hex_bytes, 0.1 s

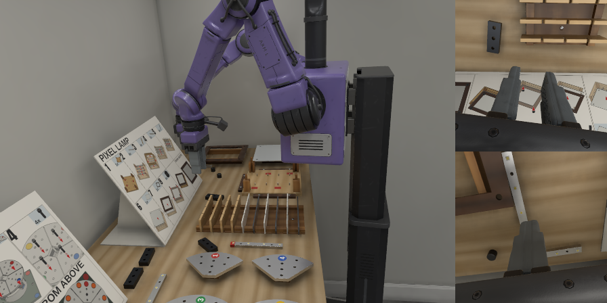R -199 447 1335, 0 100 0, -15 0 -99, 0. L -121 385 978, 0 100 0, -34 0 -94, 28. Base. Camera 531, -3 33 94, 100 8 0

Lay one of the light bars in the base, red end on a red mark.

8407E48A0800800800FFF800800800800800800B3C800800800
